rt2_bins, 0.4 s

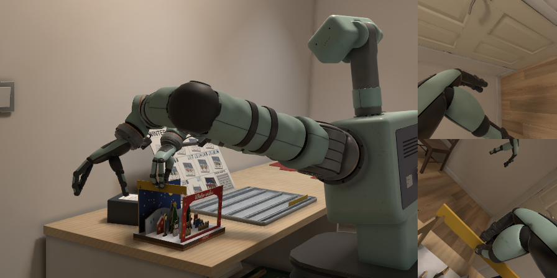R 599 51 170, -6 13 -99, -1 99 13, 0, tips 13 33 104, 18 44 106, 3 45 105. L 478 432 232, -23 29 -93, -73 -68 -3, 81, tips 13 10 103, 18 -89 104, 3 -90 105. Base. Camera -344 1350 508, 52 -85 -13, -85 -53 4

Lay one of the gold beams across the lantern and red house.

0 128 128 121 127 133 128 255 128 128 128 128 128 128 128 128 128 128 128 128 128 128 128 0 128 128 128 128 128 128 128 128 128 128 128 128
